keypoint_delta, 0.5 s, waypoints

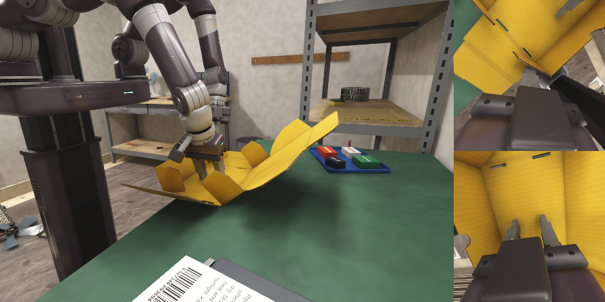R -45 247 584, 14 94 32, 92 0 -39, 43. L -46 206 744, -5 94 -35, -97 -13 -22, 0. Base. Camera 1126, -1 29 96, 100 2 0

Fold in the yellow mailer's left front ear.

R499509500495499504503500500 L465510448496498497505499499
